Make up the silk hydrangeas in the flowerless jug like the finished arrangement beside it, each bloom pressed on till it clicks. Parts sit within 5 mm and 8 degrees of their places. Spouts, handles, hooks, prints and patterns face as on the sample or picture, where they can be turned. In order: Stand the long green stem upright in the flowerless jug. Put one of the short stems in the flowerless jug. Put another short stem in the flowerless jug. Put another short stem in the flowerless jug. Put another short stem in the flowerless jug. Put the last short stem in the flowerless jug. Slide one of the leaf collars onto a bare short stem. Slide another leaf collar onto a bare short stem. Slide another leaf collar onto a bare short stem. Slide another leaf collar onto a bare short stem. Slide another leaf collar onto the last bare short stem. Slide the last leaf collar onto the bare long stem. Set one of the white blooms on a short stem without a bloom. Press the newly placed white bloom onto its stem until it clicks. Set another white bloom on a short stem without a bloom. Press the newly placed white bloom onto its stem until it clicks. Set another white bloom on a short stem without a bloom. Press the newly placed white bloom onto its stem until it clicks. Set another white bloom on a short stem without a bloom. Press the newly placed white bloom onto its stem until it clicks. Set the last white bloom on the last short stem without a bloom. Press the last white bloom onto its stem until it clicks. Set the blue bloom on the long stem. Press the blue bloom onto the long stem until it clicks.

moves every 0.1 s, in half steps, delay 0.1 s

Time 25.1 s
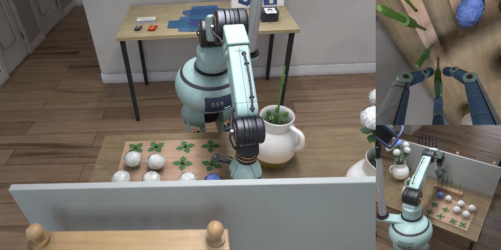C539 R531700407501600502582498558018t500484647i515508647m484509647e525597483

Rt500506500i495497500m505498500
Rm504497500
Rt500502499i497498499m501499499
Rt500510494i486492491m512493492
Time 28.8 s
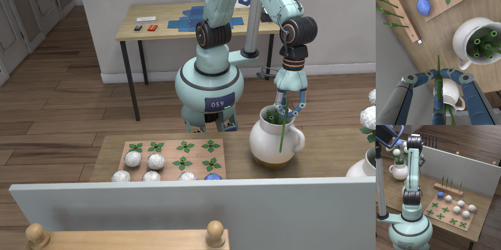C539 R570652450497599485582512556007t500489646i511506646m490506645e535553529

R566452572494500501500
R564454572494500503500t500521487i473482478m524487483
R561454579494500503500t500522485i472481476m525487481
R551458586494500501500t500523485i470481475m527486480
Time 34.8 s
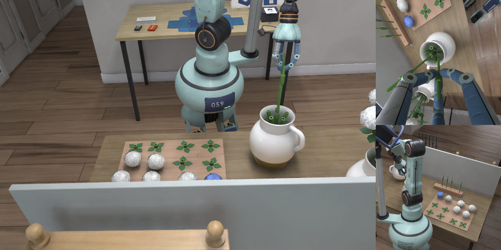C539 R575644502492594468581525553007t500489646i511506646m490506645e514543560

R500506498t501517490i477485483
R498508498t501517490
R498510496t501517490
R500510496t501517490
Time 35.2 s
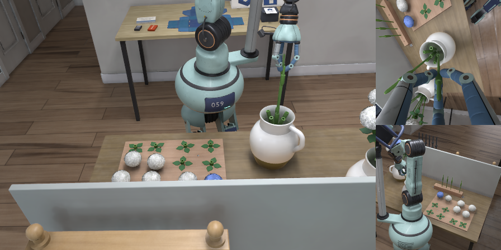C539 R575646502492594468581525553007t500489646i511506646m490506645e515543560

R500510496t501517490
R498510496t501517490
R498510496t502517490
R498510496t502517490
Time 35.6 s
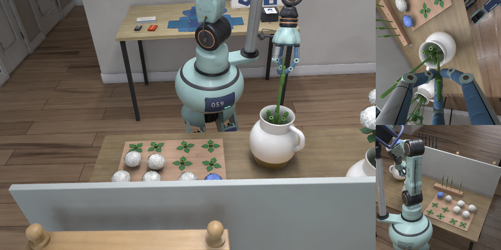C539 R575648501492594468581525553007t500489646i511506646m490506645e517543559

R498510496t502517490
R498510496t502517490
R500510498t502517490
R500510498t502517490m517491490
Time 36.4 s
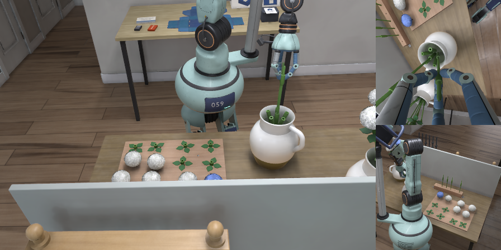C539 R574653499492594468581525553008t500489646i511506646m490506646e520544557

R498510496t502517490
R498510496t502517490
R500510496t502517490
R500510496t502517490
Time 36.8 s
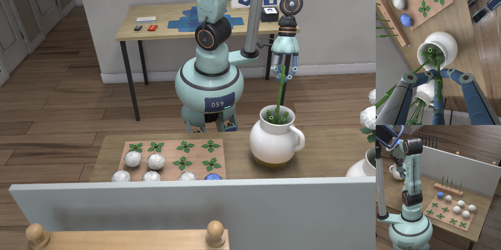C539 R574655498492594468581525553008t500489646i511506646m490506646e521544556

R498510498t502517490
R498510498t502517490
R498510496t502517490
R500510496t502518489i475484481m519490488
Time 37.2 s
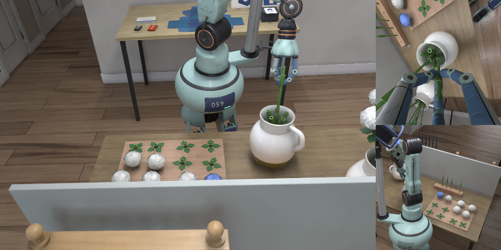C539 R574657497492594467581525553007t500489646i511506646m490506646e522544555

R500500500t502521488i473483478m521488486
Rt502520488
Rt502520488
Rt502520488
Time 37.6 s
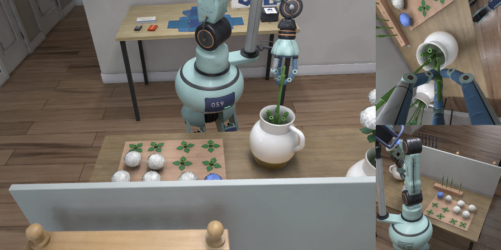C539 R574657497492594467581525553007t500489646i511506646m490506645e522544555

Rt502521488
Rt502521488
Rt501511495i485490491m511494494
Rt500499500i500499500m501500500
Rt500498500i502501500m498501500
Rt500496500i503502500m497502500
Rt500490500i508505500m491505500
Rt500488500i509505500m490506501
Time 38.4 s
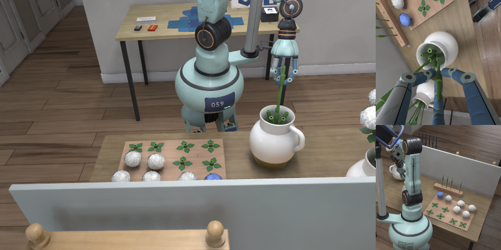C539 R574657497492594467581525553016t500484646i514508646m486508646e522544555

Rt500492500i506504500m493504501
Rt500497500
hold
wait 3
R502488504
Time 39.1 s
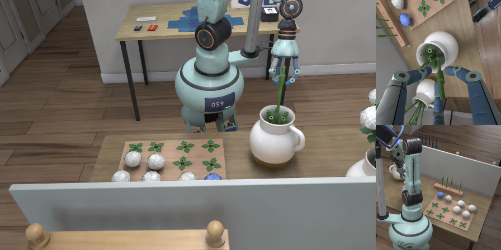C539 R574657497492594467581525553032t500476647i520512646m480512647e522544555

R503474510
R504458515
R504444519
R502438520
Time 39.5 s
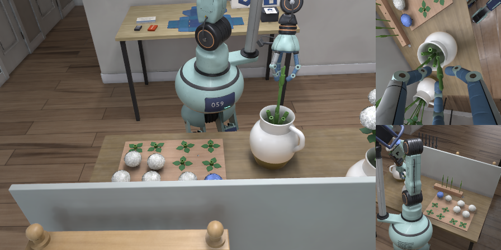C539 R575650500492594467581525553032t500476647i520512646m480512647e517543559

R490442515502500500500
R460464497504500500500
R426490478506500499500
R408514463508500499500
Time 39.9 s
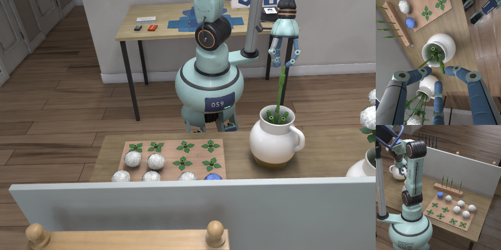C539 R569640501492595469581524554032t500476647i520512646m480512647e509543566

R402526457508500499500
R409530451508500499500
R412534444508500499500
R419536432508500499500
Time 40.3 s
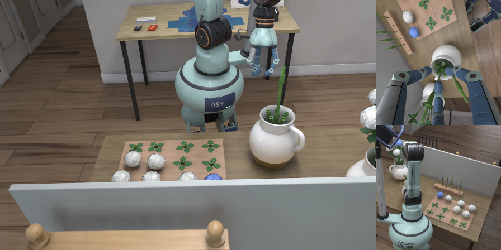C539 R549646492495597476581518556032t500476647i520512646m480512647e513543570

R426538421508502499500
R442538411508502499500
R453538404508500501500
R463538399506500501500
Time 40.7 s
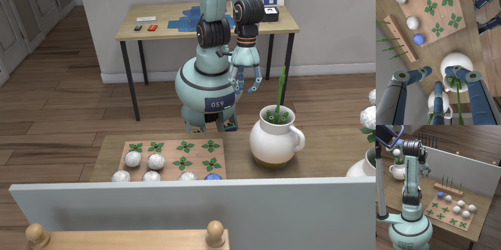C539 R535653474496598483582513556032t500476647i520512646m480512647e521544552

R471540398506500499500
R476540397506500499500
R476538395506500499500
R478538395506500499500
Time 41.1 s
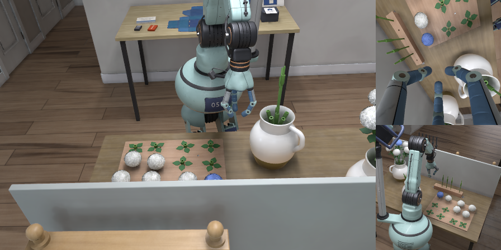C539 R529661452498599489582508557032t500476647i520512646m480512647e523552528

R478538397506500499500
R478538397506500499500
R476540397508500497500
R476540397508500497500
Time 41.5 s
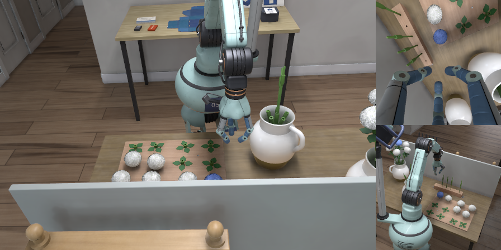C539 R524669430499600495582503557032t500476647i520512646m480512647e521566506

R477540399506500499500
R482544413504500498500
R484548432502500498500
R490544461
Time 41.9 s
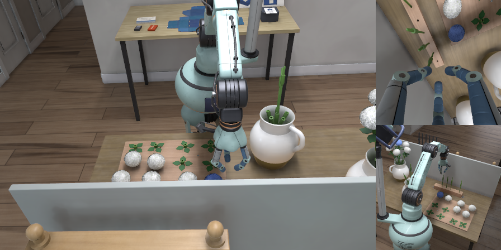C539 R519678410501600501582499558032t500476647i520512646m480512647e519586489

R498534486500500500500
R502516498
R502506500
hold
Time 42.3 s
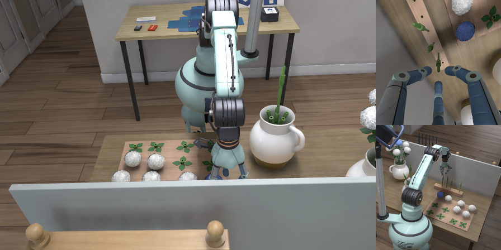C539 R519684407501600502582498558032t500476647i520512646m480512647e518590486

hold
R500504500
R502512500t500501500i499499500m501499500
R502524500
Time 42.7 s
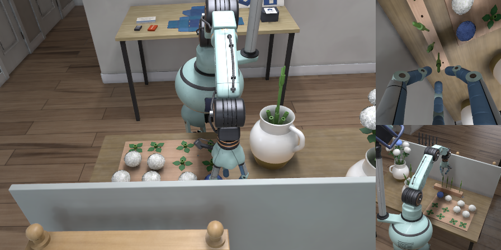C539 R519685407501600501582498558031t500476647i520512646m480512647e518590486

R502534500i500499500
R502540500t500505498i494496497m507496497
R502544500t500501500i499500500m501500500
R502542500t500506498i492496497m508496497
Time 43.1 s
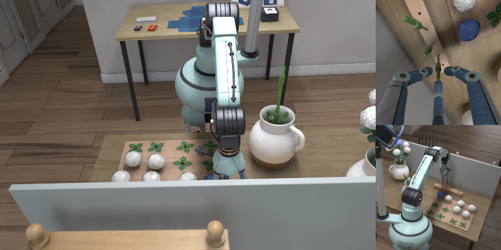C539 R519693407501600501582498558023t500480646i517510645m484510645e519594484

R502538500t500511495i487492493m513492493
R500526500t500502499i498499499m503498499
R500518500t500495502i506503503m494503503
Rt500492504i509504505m489506505
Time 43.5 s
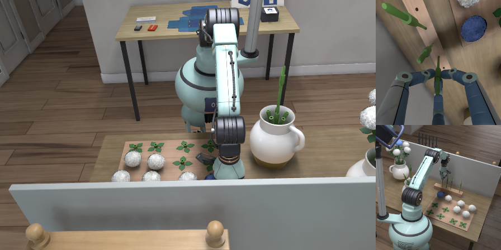C539 R519699407501600501582498558015t500483644i513508644m489507644e519597483

R500504500t500495502m492504503
Rt500503501i498499501m502499501
Rt500505500i496497500m504498500
Rt500505500i495497500
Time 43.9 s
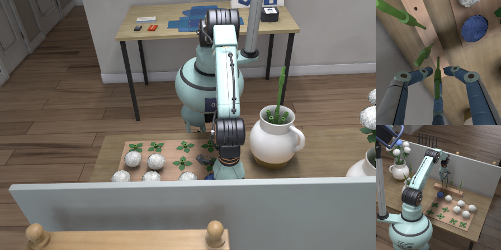C539 R519700407501600501582498558022t500481647i517510647m484509647e519597483

Rt500506500i495497500m505497500
Rt500505500i495497500
Rt500505500i495497500m504498500
Rt500504498i495497497m504498498
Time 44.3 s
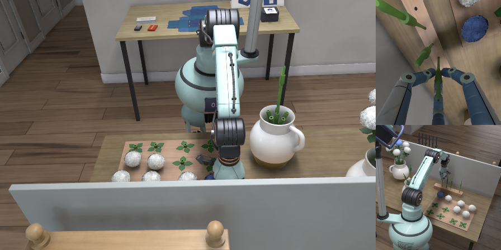C539 R519700407501600501582498558012t500486647i512507648m489507647e519597483

Rt500510495i487492492m511494493
Rt500514492i482488487m517490489
Rt500517490i479486484m520489486
Rm519489487
hold
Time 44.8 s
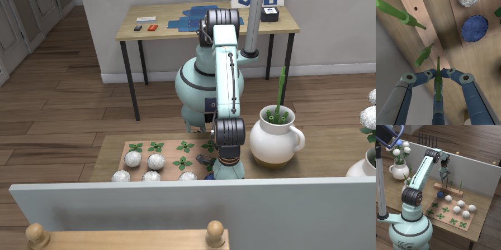C539 R519700407501600501582498558008t500488646i511507646m491505645e519597483

hold
Ri480486485
R500498500
R500494500
R500486500
R500472500
R498460500
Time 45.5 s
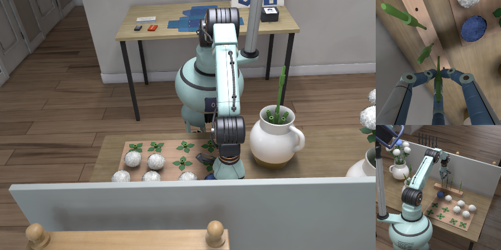C539 R519697407501600501582498558008t500488646i511507646m491505645e519595484

R498452500
R500448498
R500450500
R500454500i480485485m518490488
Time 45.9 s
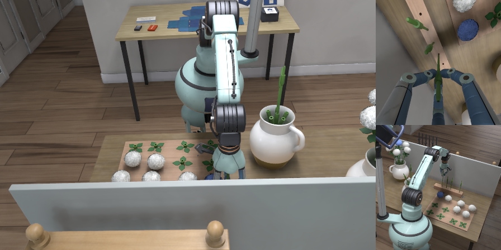C539 R519686407501600501582498558008t500488646i511507646m491505645e519590486

R500468500
R500480498
hold
hold
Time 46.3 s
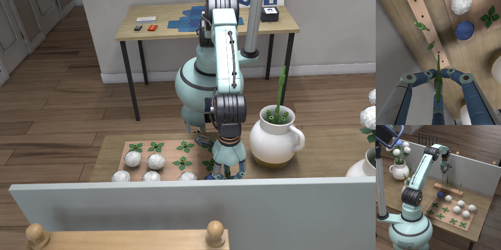C539 R519681406501600501582498558008t500488646i511507646m491505645e519588487

hold
R507494509
R518486518500500502500
R535472532499500506500
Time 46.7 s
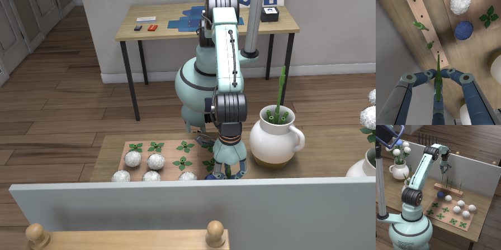C539 R521680408501600501582499558008t500488646i511507646m491505645e520586489

R549462546499500508500
R562452557499500508500
R565450562499500508500t500519488i478483482m521489485
R569448566499500510500t500518490i479484484m519490487
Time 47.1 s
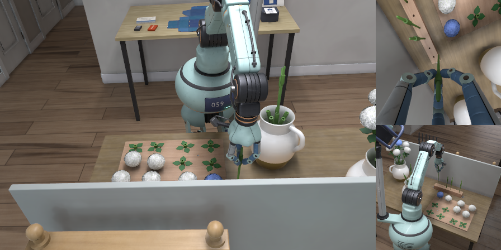C539 R533670420494600500582505558007t500488646i511507646m491505645e527573499

R569448564501500510500t500520488i476482481m522489485
R567448564501500508500t500522486i474481478m524487482
R569448564501500508500t500523485i473480476m525486480
R567448564501500508500
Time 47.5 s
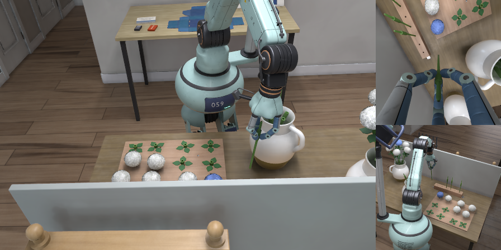C539 R547659434487599499581511557007t500488646i511506646m492505645e533563512

R567448564501500510500
R569448564499500510500
R569450564499500508500
R569448566501500508500
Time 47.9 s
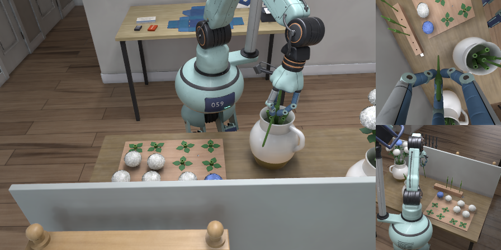C539 R562648449480598497580518557007t500488646i511506646m492505645e537557523

R567450564501500510500
R569452564501500510500
R571460566501500508500
R576472571499500508500m524487482
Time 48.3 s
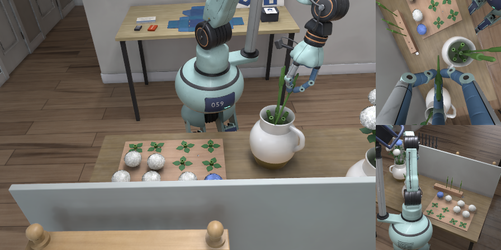C539 R577637463473596497578524557007t500488646i511506646m492505645e541554530

R576486573499500508500
R569504566501500508500
R554516554501502506500
R527524531502502504500
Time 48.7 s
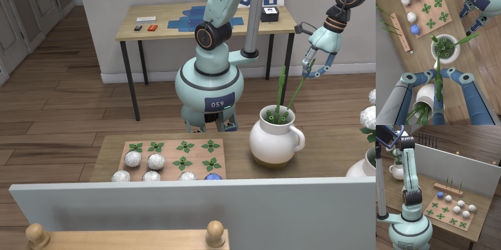C539 R591637477467594496577529557007t500488646i511506646m492505645e547555533

R505526513t500521487i475481479m521488485
R496516502t500516491i480484485m516491490
R498504500
Ri480484484
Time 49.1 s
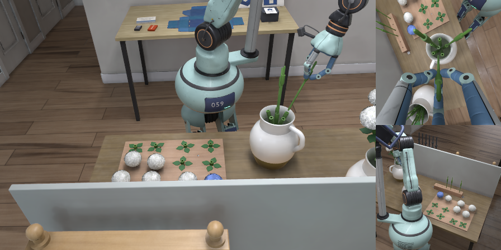C539 R591640479466594497577530557007t500488646i511506646m491505645e548555533

hold
hold
R500502502
R502504502
R502506504
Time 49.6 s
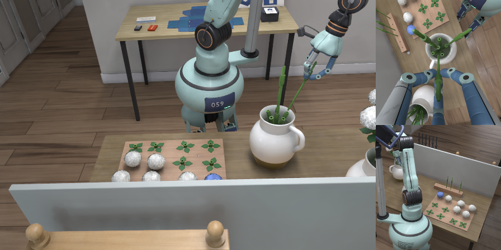C539 R591641479466594497577529557007t500488646i511506646m491505645e548555533

R503506506
R503506508
R503508508
R503508506
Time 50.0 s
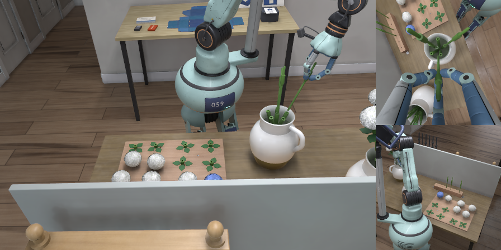C539 R592642481466594497577529557007t500488646i511506646m491505645e549555534

R503508506
R503508506
R501508506502500500500
R498508504
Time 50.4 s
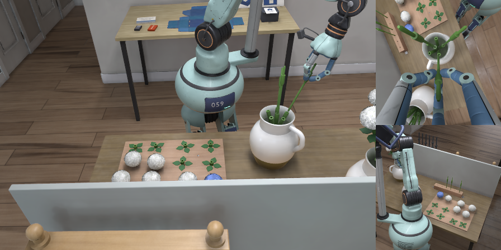C539 R593644482466594498577529557007t500488646i511506646m491505645e549555534

R496510500
R496510500
R498510500
R498508500
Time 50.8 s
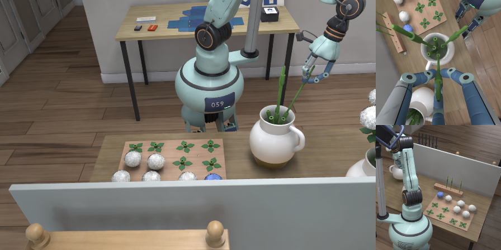C539 R592646482466594498577529557007t500488646i511506646m491505645e549556533

R496510500t501517490m515491490
R496510500
R496510500
R496510500
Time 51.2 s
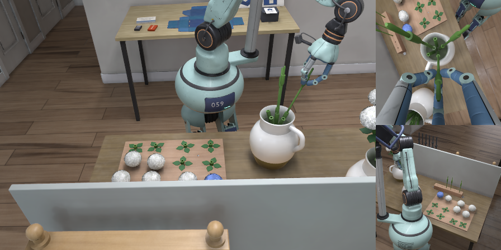C539 R591648482466594498577529557007t500488646i511506646m491505645e549556533

R496510500
R496510500
R496510502
R496510502
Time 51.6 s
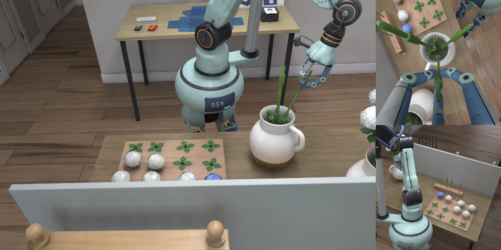C539 R590651482466594498577529557007t500488646i511506646m491505645e549556533

R498510500
R498510498
R496510500
R496510500
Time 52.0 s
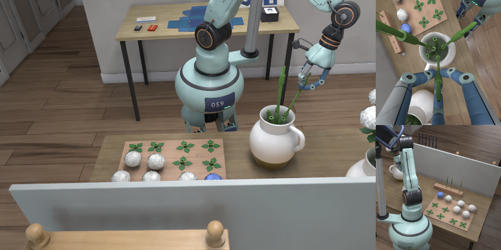C539 R589653482466594498577529557007t500488646i511506646m491505645e550556532

R496510500
R496510500
R496510500
R496510500t501518489i479483483m514492491
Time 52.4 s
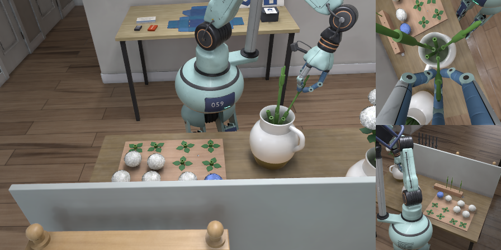C539 R589655482466594498577529557007t500488646i511506646m491505645e550556532

R496510500
R496510500
R496510500
R498508500
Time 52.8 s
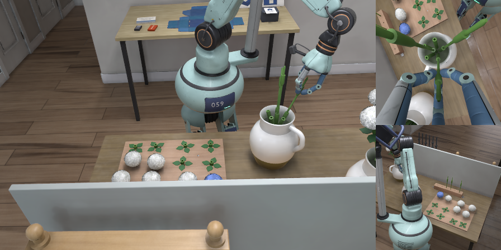C539 R588657482466594498577529557007t500488646i511506646m491505645e550557531

R498508502t501518489i478483482m516491490
R500500500t501522486i474481477m520488486
Rt501522486
Rt501522486
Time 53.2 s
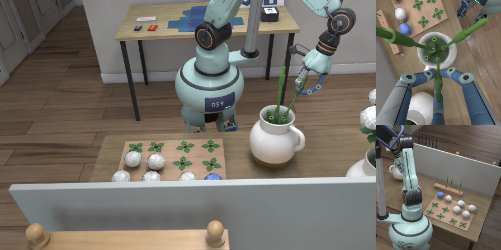C539 R588657482466594498577529557007t500488645i511506646m491505645e550557531

Rt501522487i474481478
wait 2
Rt501513493i485488489m512494493
Rt500501499i498499499m501499499
Rt500498500i502501500m498501500
Rt500496500i503502500m497502500
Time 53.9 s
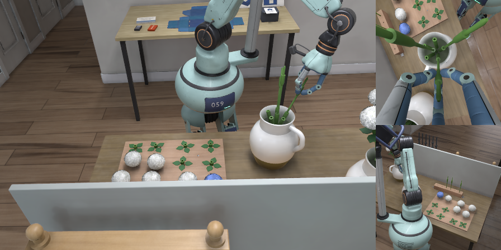C539 R588657482466594498577529557010t500486646i512507646m490506645e550557531

Rt500491500i508504500m492505501
Rt500490500i509505500m490506501
Rt500493500i506504500m492505501
Rt500498501
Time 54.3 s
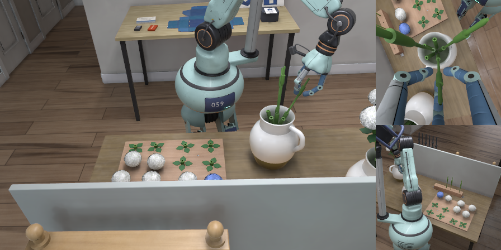C539 R588657482466594498577529557029t500477646i520511646m481511646e550557531

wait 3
Ri500500501
hold
R502494500
R506484501
